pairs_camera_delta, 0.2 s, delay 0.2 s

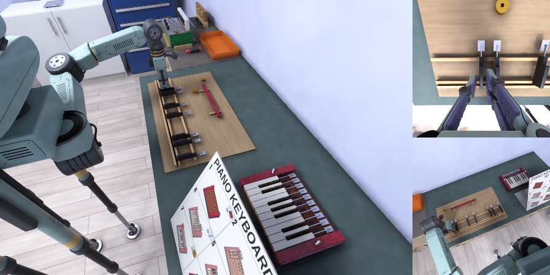R -204 -262 1039, 4 68 73, 27 70 -66, 19. Base. Camera 641, -4 -68 -73

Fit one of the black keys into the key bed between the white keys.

position x=+0 y=+5 z=+6 rotation rx=+0.0 ry=+0.0 rz=+0.0 | base forward=+0 left=+0 turn_left=+0.0
